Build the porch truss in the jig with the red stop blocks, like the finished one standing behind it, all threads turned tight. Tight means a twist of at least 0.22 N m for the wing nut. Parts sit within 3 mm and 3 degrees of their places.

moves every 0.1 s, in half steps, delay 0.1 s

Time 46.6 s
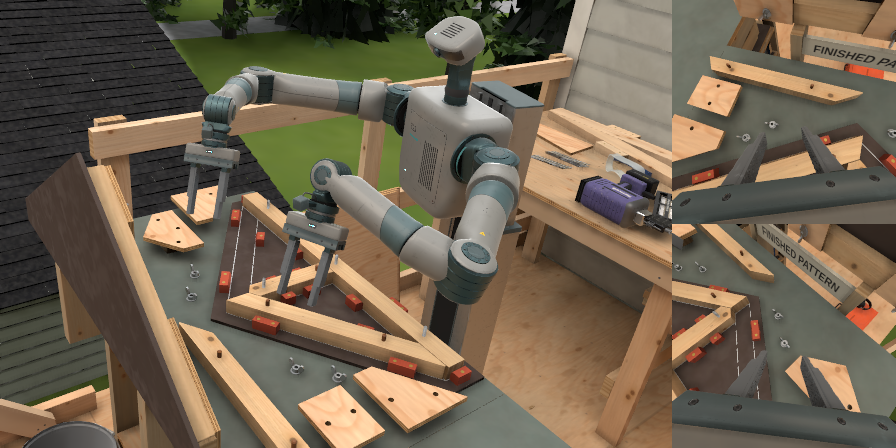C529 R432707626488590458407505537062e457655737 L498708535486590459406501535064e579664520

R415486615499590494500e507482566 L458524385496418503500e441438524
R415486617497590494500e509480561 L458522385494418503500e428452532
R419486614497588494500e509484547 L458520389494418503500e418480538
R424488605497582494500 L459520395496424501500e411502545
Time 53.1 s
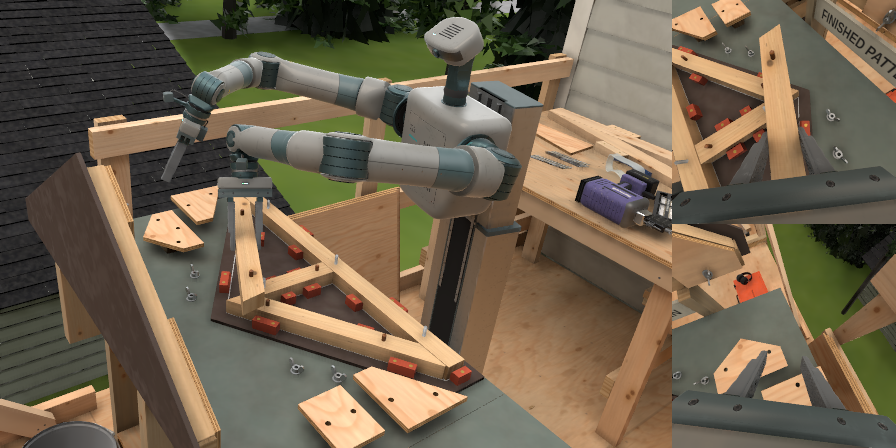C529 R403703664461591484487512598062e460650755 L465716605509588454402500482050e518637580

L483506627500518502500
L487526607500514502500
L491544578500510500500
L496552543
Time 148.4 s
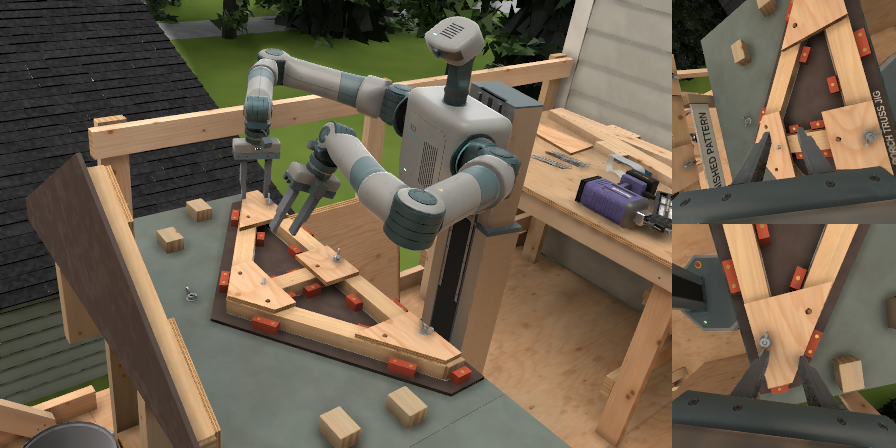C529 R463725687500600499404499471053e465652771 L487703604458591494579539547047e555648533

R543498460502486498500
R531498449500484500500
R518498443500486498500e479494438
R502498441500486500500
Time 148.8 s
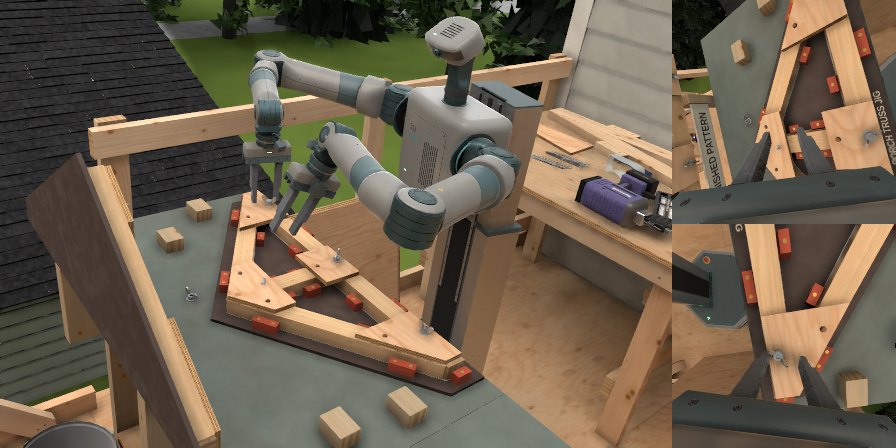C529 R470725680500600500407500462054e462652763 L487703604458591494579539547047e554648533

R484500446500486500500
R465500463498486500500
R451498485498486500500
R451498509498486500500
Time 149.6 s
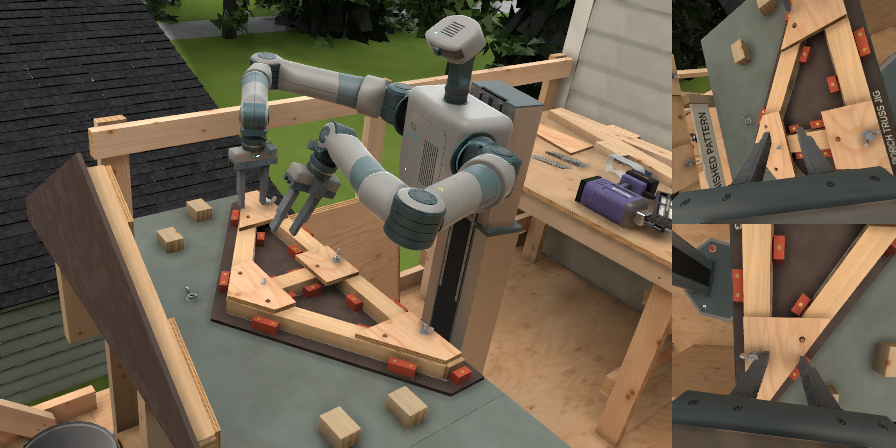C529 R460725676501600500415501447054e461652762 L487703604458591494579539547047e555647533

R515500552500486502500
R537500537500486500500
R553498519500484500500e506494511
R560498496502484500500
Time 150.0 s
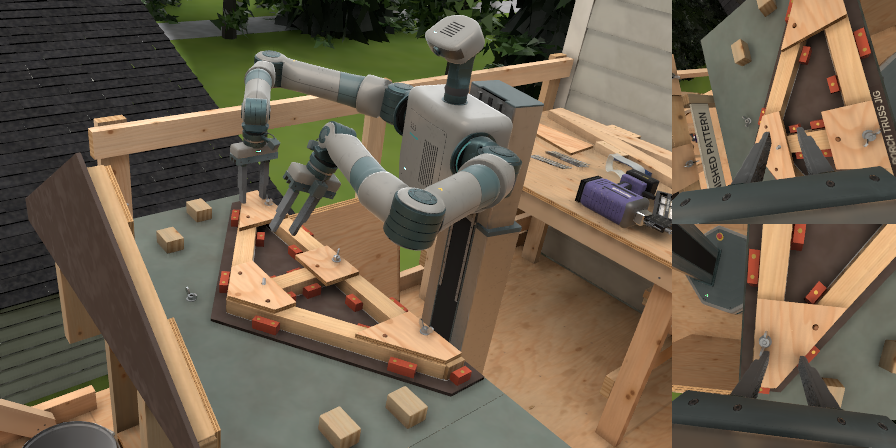C529 R461725683500600499419499441053e463653768 L487703604458591494579539547047e555647533

R556498478502486500500
R547498463500486498500
R538498452500486498500
R523498444500486498500
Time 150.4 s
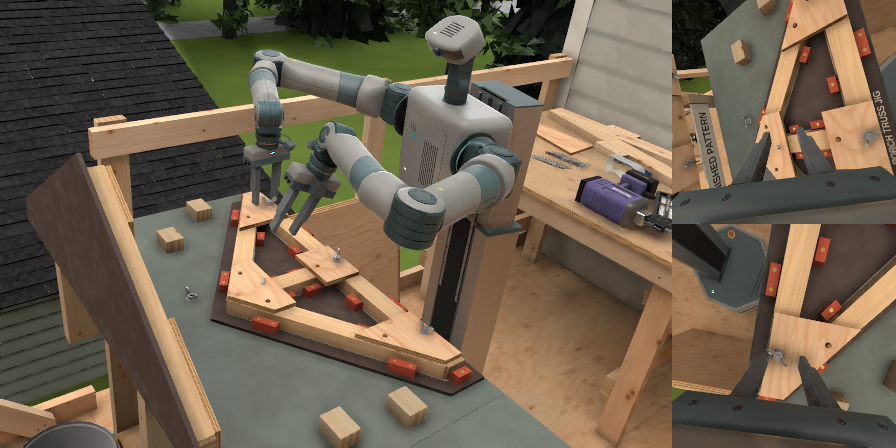C529 R471725680500600500426500433054e462652763 L487703604458591494579539547047e555647533

R504498441500486500500
R477498453
R455498470
R447498495
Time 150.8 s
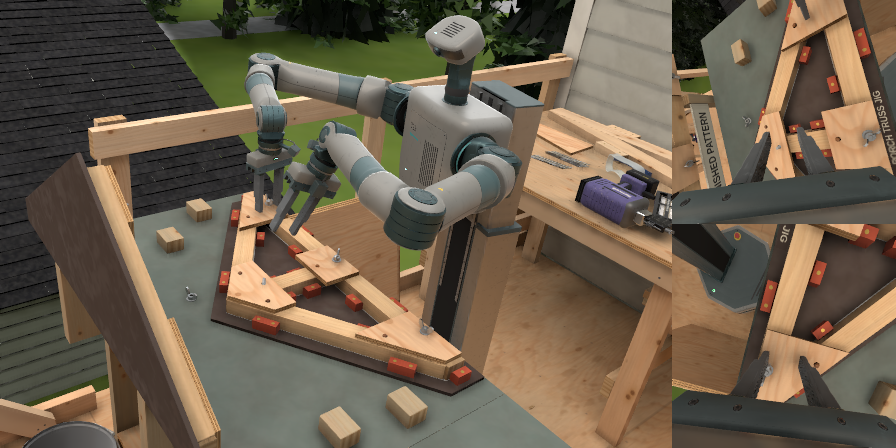C529 R471725670501600500431501428054e459652754 L487703604458591494579539547047e555647533

R448500515
R456500532
R465500539e510500541
R478498531
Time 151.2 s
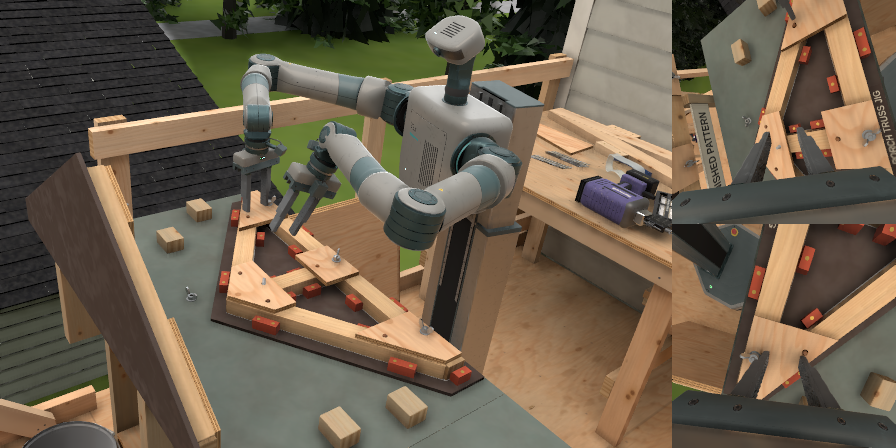C529 R462725673501600500431500428054e460653759 L487703604458591494579539547047e555647533

hold
hold
R502498502
hold
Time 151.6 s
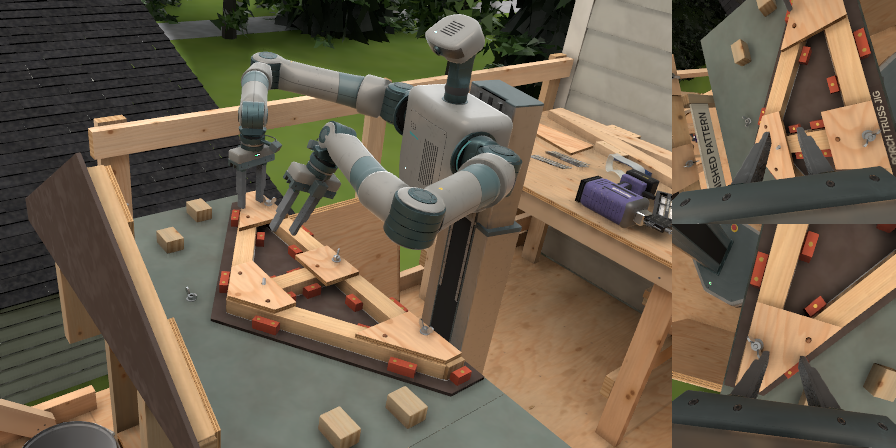C529 R460725676500600500431500428054e461652761 L487703604458591494579539547047e555647533

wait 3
R502498502
hold
hold
R508498525
R514498544
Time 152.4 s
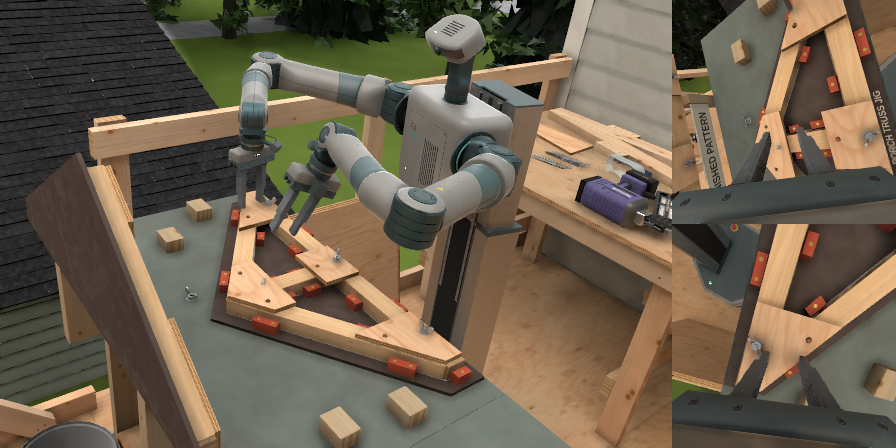C529 R460725676500600500431500428054e461652761 L487703604458591494579539547047e555647533

R533498546
R549498532
R557500506
R557500486
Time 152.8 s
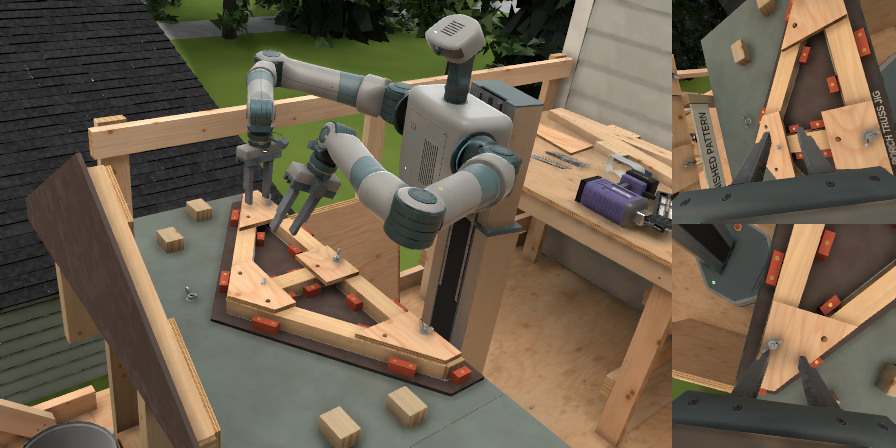C529 R465725683500600499431500428053e463653767 L487703604458591494579539547047e555647533

R548500469
R538498456e484492446
R521498447
R502498441
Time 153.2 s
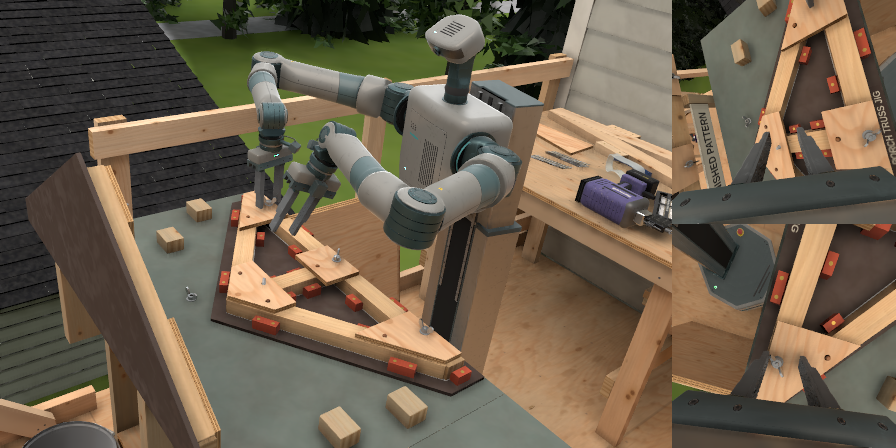C529 R473726676500600500431500428054e461652760 L487703604458591494579539547047e555648533

R477498453
R455498470
R447498495
R448498515
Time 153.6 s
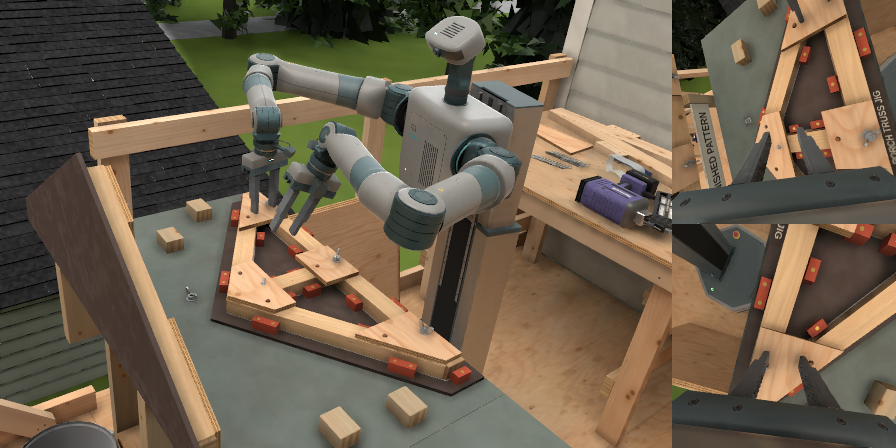C529 R468726670501600500431501428054e459652754 L487703604458591494579539547047e555648533

R456498532
R466498543
R483500553
R502500558
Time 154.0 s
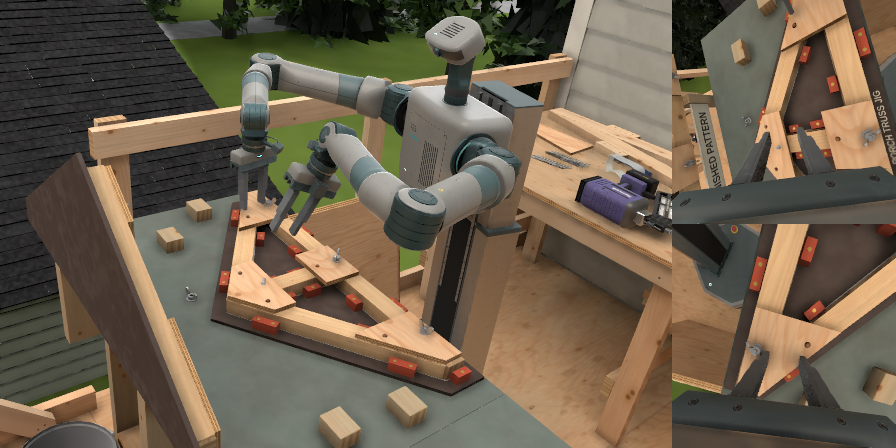C529 R461726675501600500431500428054e461653759 L487703604458591494579539547047e555648533

R529500548
R549498530e507496523
R557498506e499492496
R557498486
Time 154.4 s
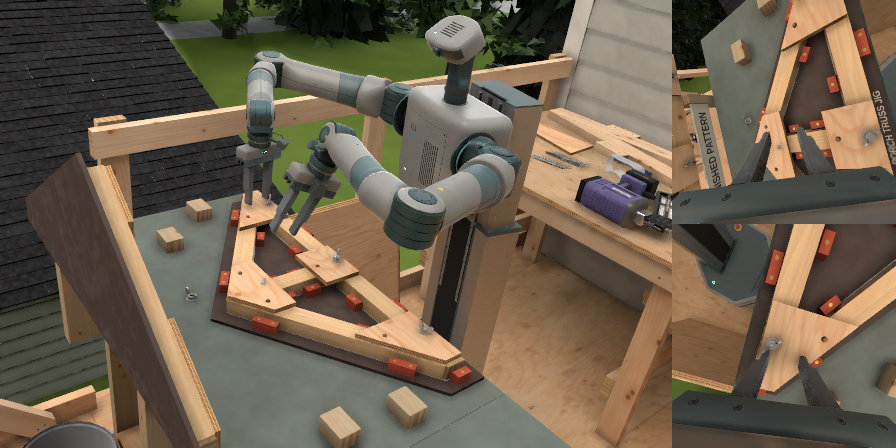C529 R466726682500600499431500428053e463652767 L487703604458591494579539547047e555647533

R548500469
R541498462
R526498482
R514498510500500500472
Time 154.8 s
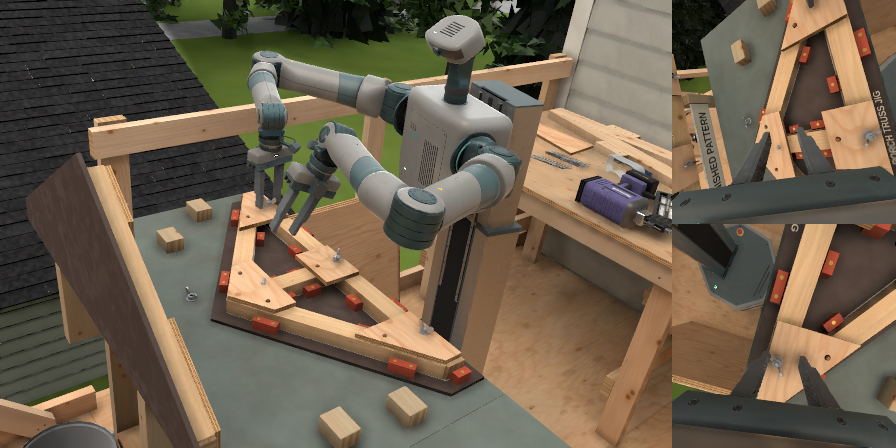C529 R473726678500600500431500428054e461652761 L487703604458591494579539547047e555647533

R500498528
R494498529500504500500
R490498517500526500500
R497498508500554500500
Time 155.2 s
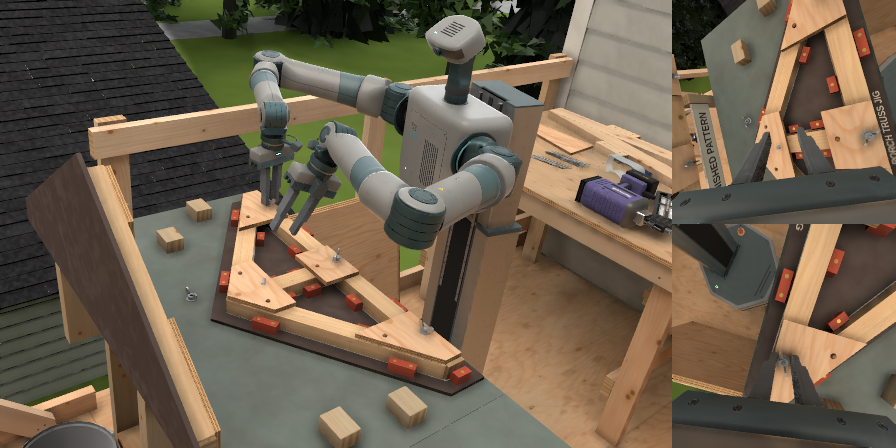C529 R472726682500600500428500431026e463652766 L487703604458591494579539547047e555647533

R500498502500582500500e501498504
R504498499500600500500
R502498500500610500500
R502498500500612500500e499496496
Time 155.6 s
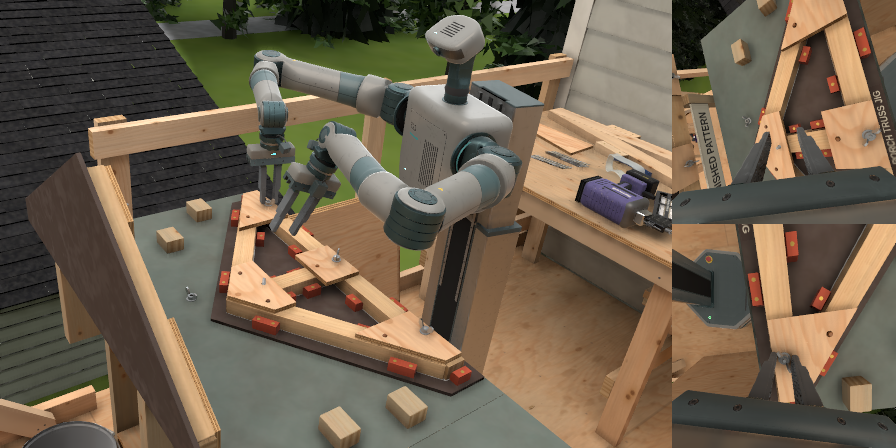C529 R472726682500600500402500479026e463652766 L487703604458591494579539547047e555647533

R502498500500614500500
R502498502500614500500
R502498502500614500500
R504498501500614500500
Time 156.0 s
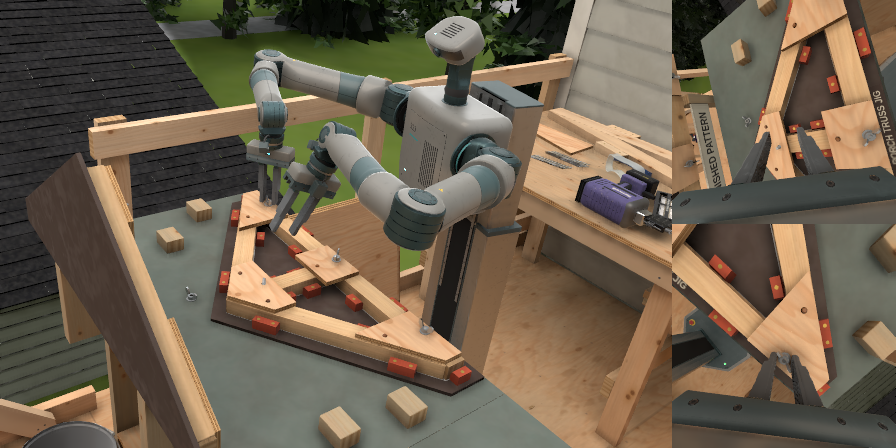C529 R472726682500600500411500546026e463652766 L487703604458591494579539547047e555648533

R504498501500612500500e499494496
R504498499500608500500
R502498500500584500500
R504498499500556500500
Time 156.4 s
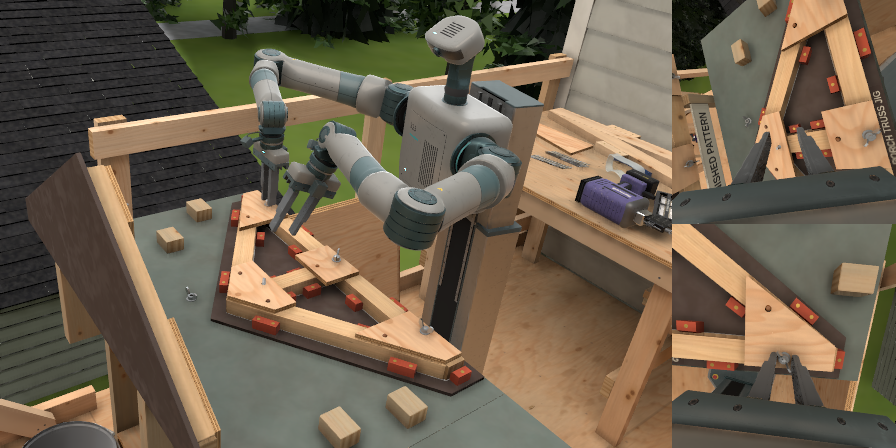C529 R472726682500600500455500589027e463651766 L487703604458591494579539547047e555647533

R504498499500530500500
hold
hold
hold
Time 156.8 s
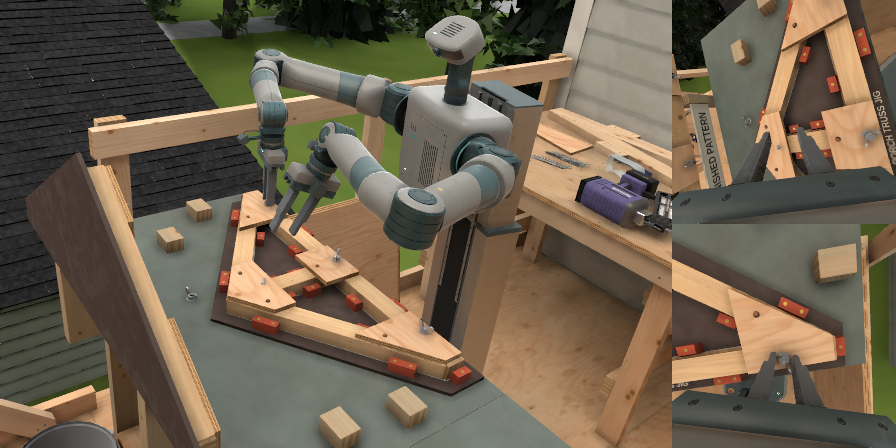C529 R472726682500600500467500594027e463651766 L487703604458591494579539547047e555648533

hold
R504498499500502500521
hold
hold
hold
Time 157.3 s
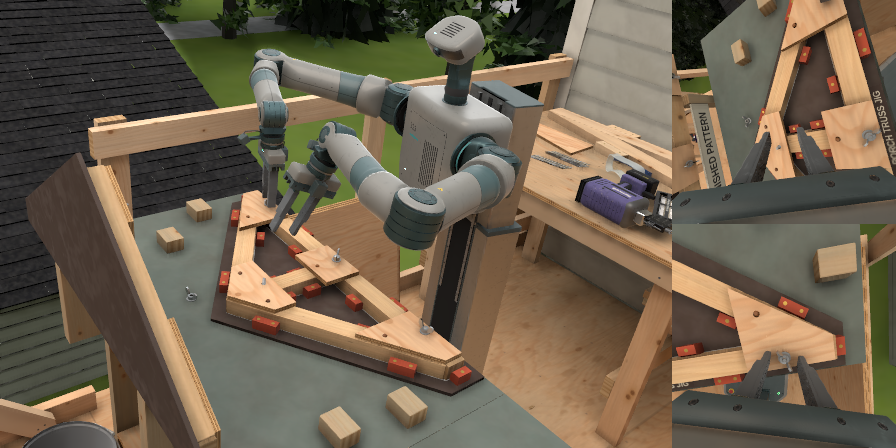C529 R472726682500600500467500594048e463651766 L487703604458591494579539547047e555648533

hold
hold
R500468500 L483502490506480497510
R495438495499500504500 L461506481513460494500
R477412477492500515500 L439510470521438493500
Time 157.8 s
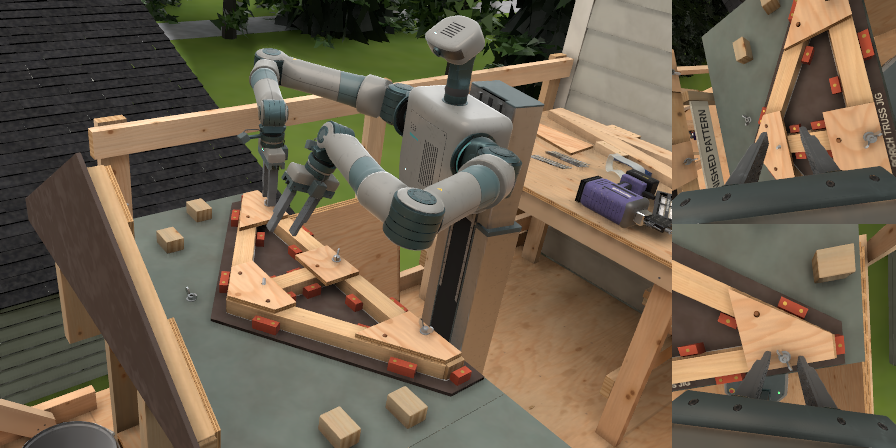C529 R472722682499600499467500595048e463649766 L484704602460592493575536556057e553648534

R455406456483502527500 L427512466523426493500
R434418434475502538500e500462488 L418514461523420495500
R423434422472504544500e497470480 L416516461523416495500
R427452425474502544500 L416518459522414497500
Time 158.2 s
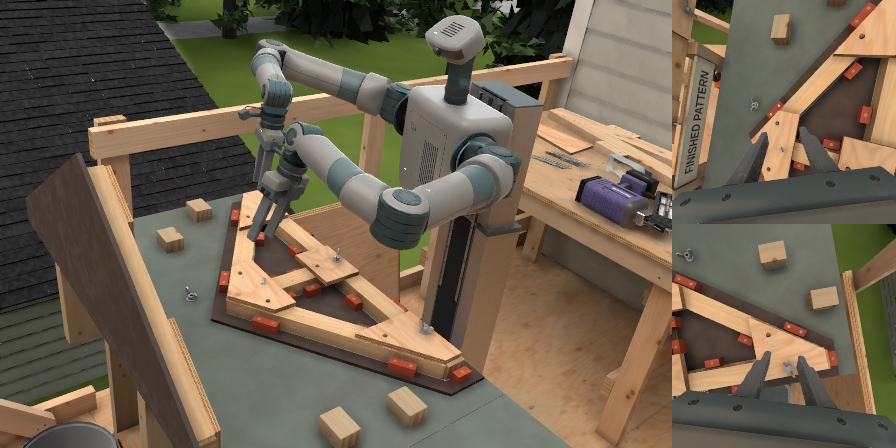C529 R462707672480597488468506595048e463642765 L470706596469595490542523588057e546651538

R441466438477502538500 L416522459520412495500
R463478463485502524500 L416524459519410493500
R483488482 L416524461517410492500
L416528463518410487500
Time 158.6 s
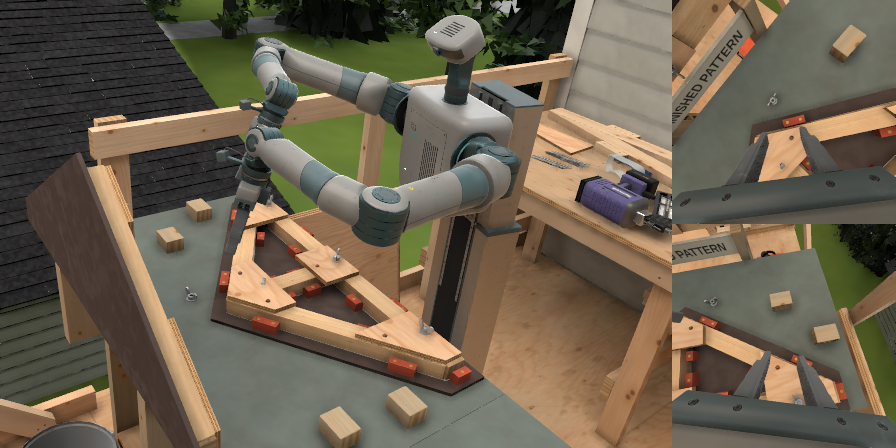C529 R453703664464591479468510594048e463641762 L455711589480597488491510599057e537655547

L420532465518412485500
L425540468520418483500
L431546471520424485500
L447558479518438487500
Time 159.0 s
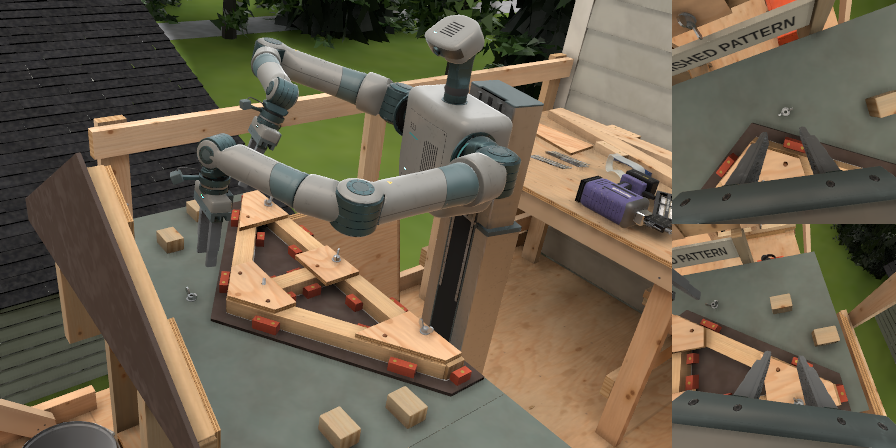C529 R453703664463591478468510594048e463641762 L441717583496600494444502583057e525658561

L464572485513456492500
L479572491508474497500
L491560495
L497538496
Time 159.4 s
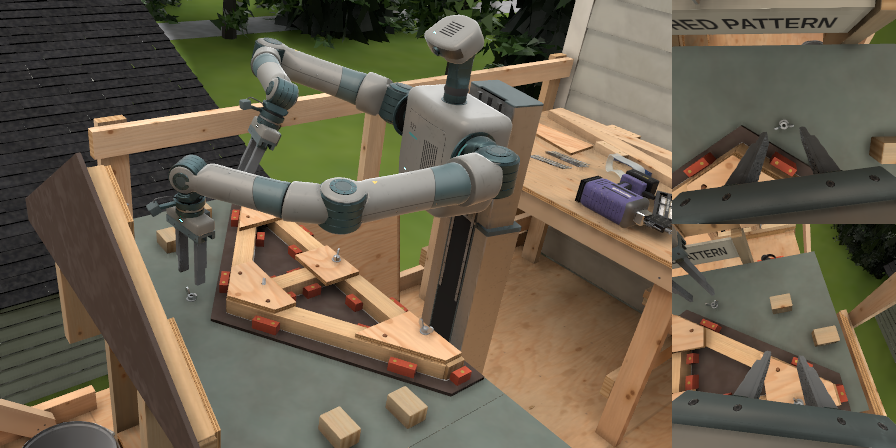C529 R453703664464591478468510594048e463641762 L436728581501600501429500570057e521663568

hold
hold
hold
hold
L504498499
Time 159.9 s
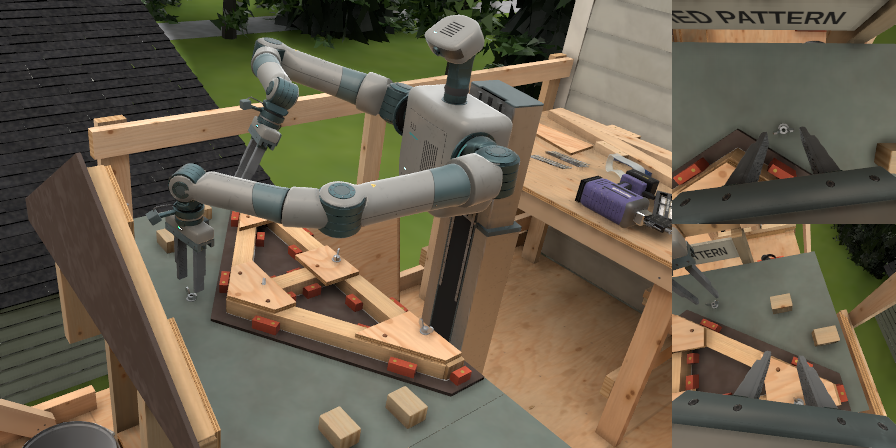C529 R453703664464591478468510594048e463641762 L435732581500600500428500570057e520666569

hold
L508498499
R502500498
hold
hold
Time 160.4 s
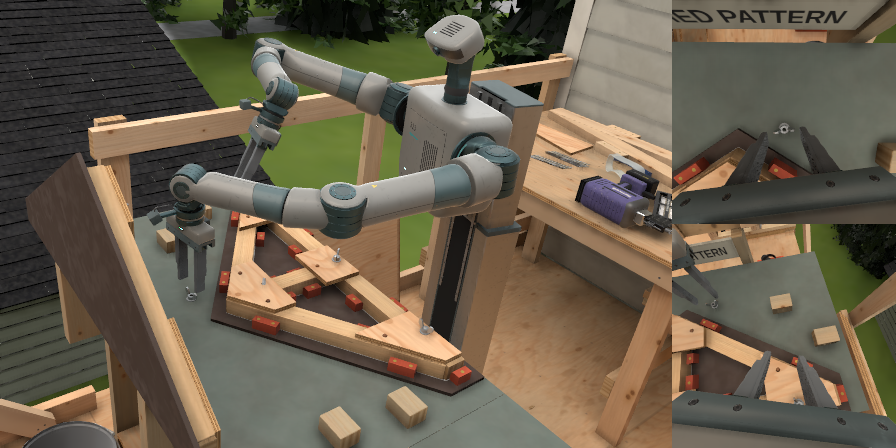C529 R453703664464591478468510594048e463642762 L436732581500600500428500570057e521666568

hold
L502502500
L502520500
L502540500
L504548499
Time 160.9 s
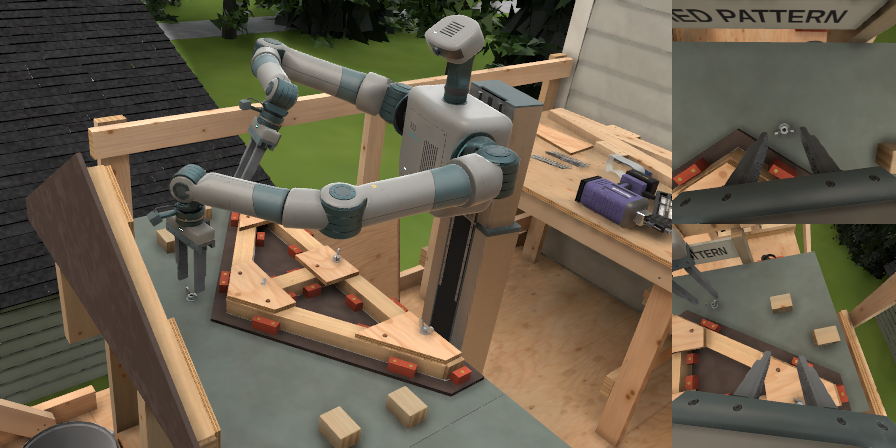C529 R453703664464591478468510594048e463642762 L436734581500600500428500570057e521667569

L504544499
L504528499
hold
hold
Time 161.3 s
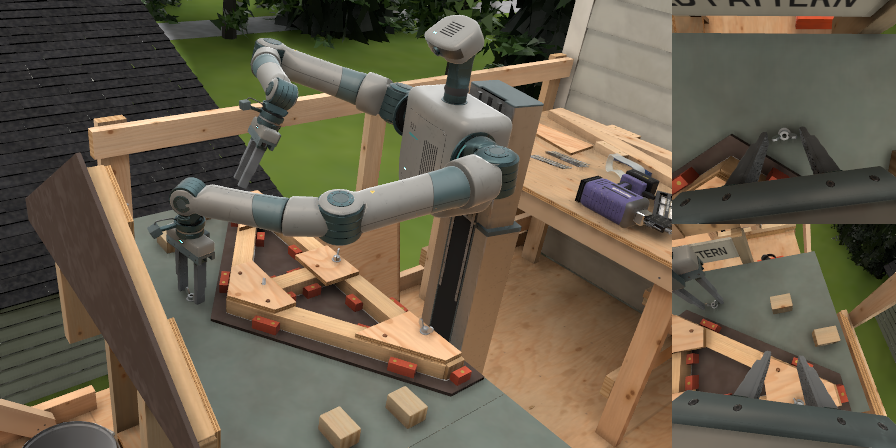C529 R453703664464591478468510594048e463642762 L436741581500600500428500570057e521671569

L504498499498500500460
L504498499498500500460
L502498500500500500460
L502498500500500500490
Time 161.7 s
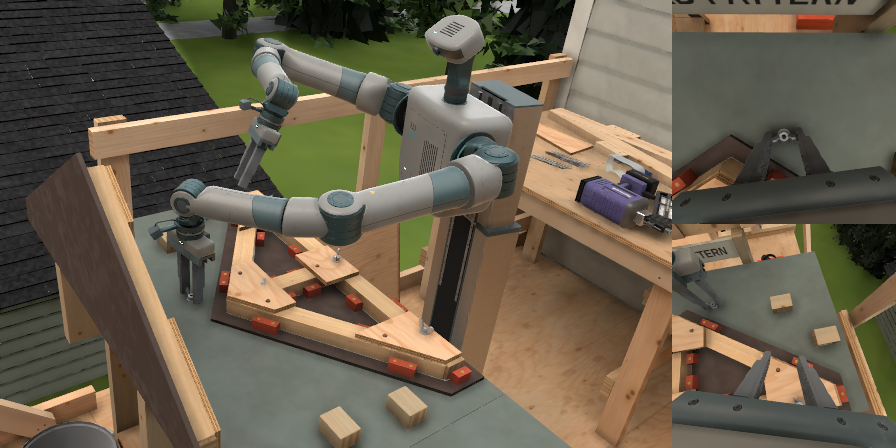C529 R453703664464591478468510594048e463642762 L436741581500600499428501570043e521671569

L502498500500500500490
L504498499500500500490
hold
hold
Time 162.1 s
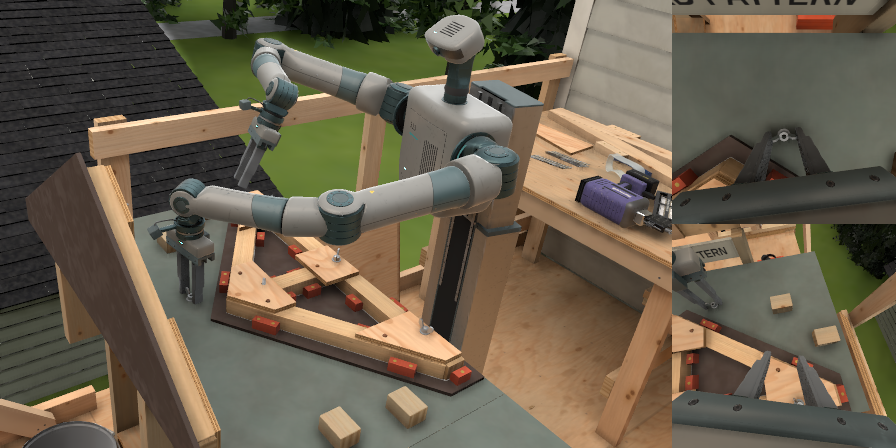C529 R453703664464591478468510594048e463642762 L436741581500600500428501570043e520671570

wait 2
L504466499
L504432499
L506394501
L514378502
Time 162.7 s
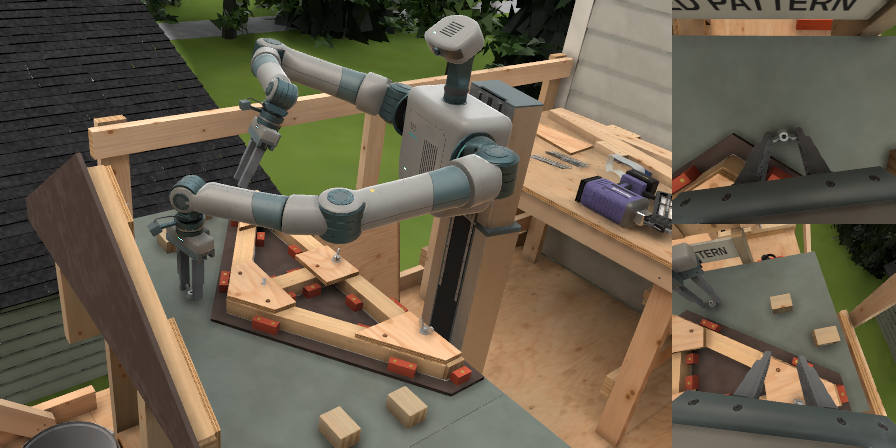C529 R453703664464591478468510594048e463642762 L436735581500600500428500570043e521666568

L547390504500504500500
L581416503500508500500
L615452502502512500500
L632476502502514500500
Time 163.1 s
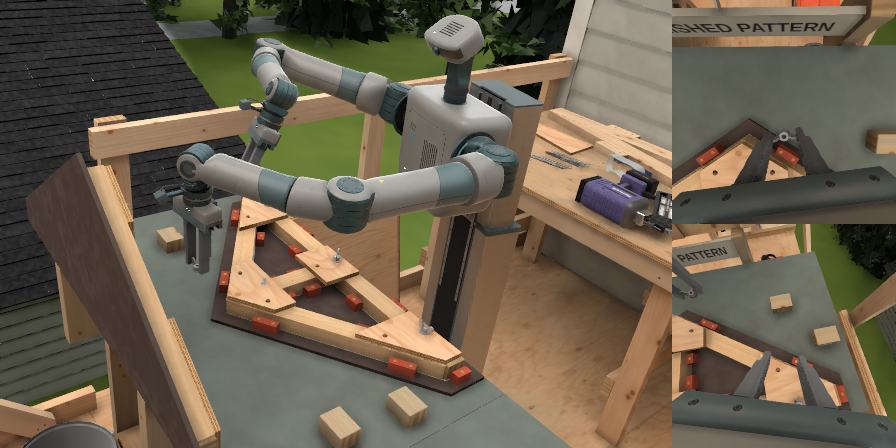C529 R453703664464591478468510594048e463642762 L444717582499600499430500572043e528659556

L640492505502514498500
L638500505502514498500
R502498502 L626510507501512496500
L606520505501510496500
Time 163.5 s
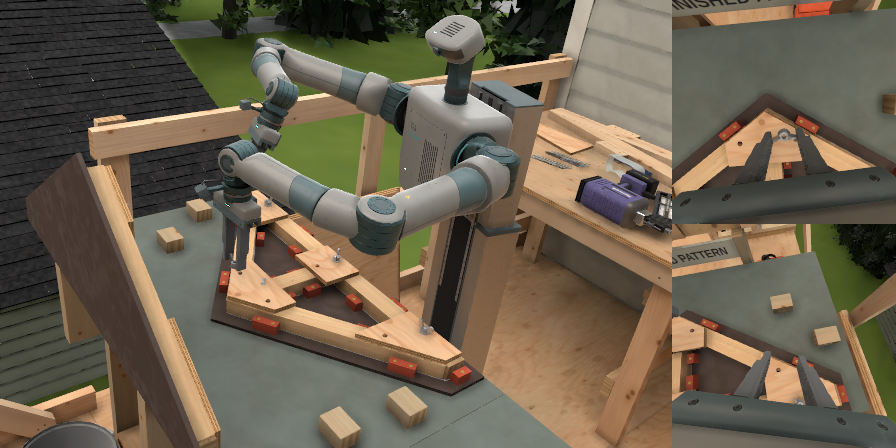C529 R453703664464591478468510594048e463642762 L467715582498600499437500577043e543661540

L573528504
L543532502502504498500
L520524501
hold
